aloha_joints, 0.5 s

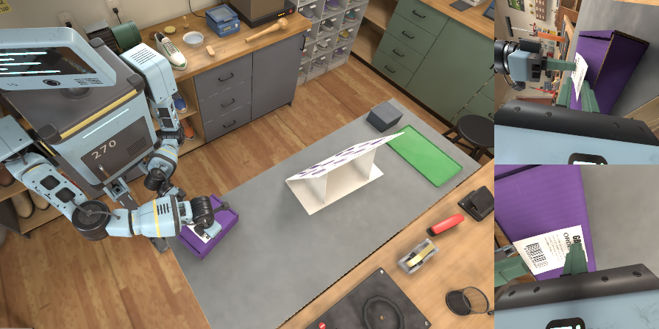R joints 95 -1 -98 58 87 -79 -33, 531 25 78, 2 -1 -100, 100 4 2, 0. L joints 12 3 -49 114 -56 -63 -35, 433 24 86, 97 3 -26, -26 -1 -97, 18. Torso joints 502. Base. Camera 870 -138 1114, -36 40 -84, 74 68 1
[0.215, 0.047, -0.859, 1.985, -0.979, -1.099, -0.612, 0.16, 1.654, -0.016, -1.714, 1.007, 1.525, -1.386, -0.568, 0.00, 0.502, 0.000, 0.000, 0.000]

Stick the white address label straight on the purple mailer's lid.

[0.185, 0.224, -0.861, 2.229, -0.886, -1.191, -0.657, 0.28, 1.667, -0.003, -1.711, 1.040, 1.526, -1.392, -0.549, 0.14, 0.501, 0.000, 0.000, 0.000]
